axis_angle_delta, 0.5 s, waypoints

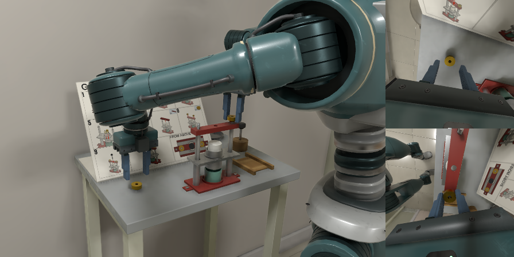R 343 -71 195, 0 1 -100, 100 4 0, 28. L 499 158 51, 1 0 -100, -27 -96 0, 48. Base. Camera -137 752 473, 57 -76 -32, -79 -61 3

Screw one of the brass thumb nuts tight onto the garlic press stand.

right position: 0.1 -0.1 0.0; rotation: 0.00 0.01 -1.00 64.5; gripper: 0.0
left position: 0.0 0.0 0.0
